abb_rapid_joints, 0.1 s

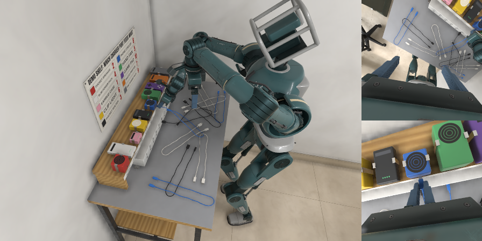R joints 96 41 -115 103 -125 66 -87, 552 -219 142, 49 -16 -85, -31 -95 0, 11. L joints 137 28 -105 92 -49 97 -119, 404 103 464, 0 0 -100, 0 -100 0, 110. Torso joints 423. Base. Camera 502 833 1060, -5 -70 -71, -100 8 -1
T_ROB_R: MoveAbsJ [95.5,40.8,-115.2,102.5,-124.6,65.7,-87.4], vmax, fine, tool0;
T_ROB_R: g_MoveTo 11.4;
T_ROB_L: MoveAbsJ [136.6,27.6,-104.9,91.8,-49.2,97.3,-118.5], vmax, fine, tool0;
T_ROB_L: g_MoveTo 110.0;
Set_torso [422.6];
Set_base [0.0,0.0,0.0];

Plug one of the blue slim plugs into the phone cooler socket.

T_ROB_R: MoveAbsJ [95.4,40.7,-115.2,101.5,-124.3,65.2,-88.1], vmax, fine, tool0;
T_ROB_R: g_MoveTo 0.0;
T_ROB_L: MoveAbsJ [136.5,27.5,-104.9,91.7,-49.2,97.3,-118.6], vmax, fine, tool0;
